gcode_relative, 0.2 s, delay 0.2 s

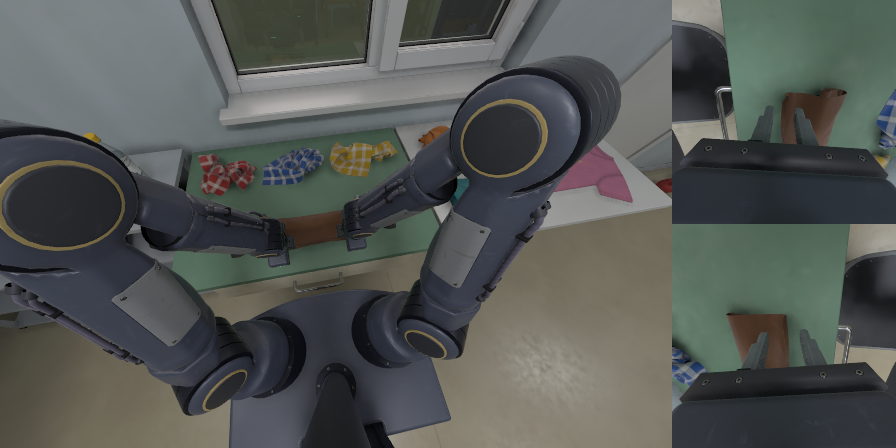R 339 -110 811, 30 -1 -95, -95 1 -30, 43. L 332 95 808, 31 0 -95, 95 1 31, 28. Base. Head -10 60. Camera 37 -12 1432, 49 -9 -87, -18 -98 0

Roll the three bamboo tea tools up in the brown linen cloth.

T1 G91 G1 X1.8 Y-2.7 Z12.6 A-0.2 B3.7 C0.3 S59.9
T2 G91 G1 X6.0 Y17.8 Z9.4 A-0.6 B2.6 C2.0 S36.0
